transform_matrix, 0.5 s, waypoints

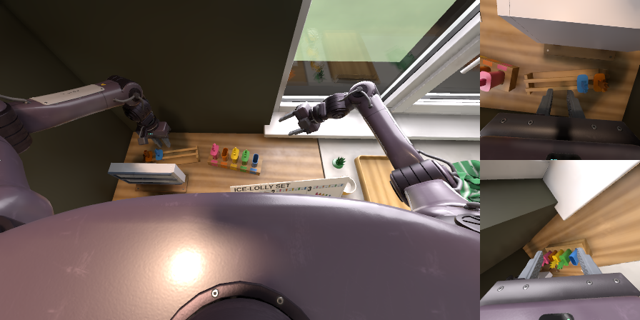R 548 -200 223, 15 61 -78, -52 -62 -59, 65. L 486 333 177, -9 -4 -99, 0 100 -4, 26. Base. Head 0 66. Camera 116 0 849, 40 0 -92, 0 -100 0
right matrix: 0.840 -0.521 0.151 0.548 -0.494 -0.620 0.609 -0.200 -0.224 -0.586 -0.779 0.223; gripper: 0.065
left matrix: -0.996 0.004 -0.093 0.486 0.008 0.999 -0.044 0.333 0.093 -0.045 -0.995 0.177; gripper: 0.026
base: 0.000 0.000 0.000
head: 0.001 1.153

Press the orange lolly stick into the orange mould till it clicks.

right matrix: 0.840 -0.521 0.151 0.548 -0.494 -0.620 0.609 -0.199 -0.224 -0.587 -0.778 0.223
left matrix: -0.984 -0.180 -0.004 0.474 -0.180 0.984 0.001 0.447 0.004 0.001 -1.000 0.148
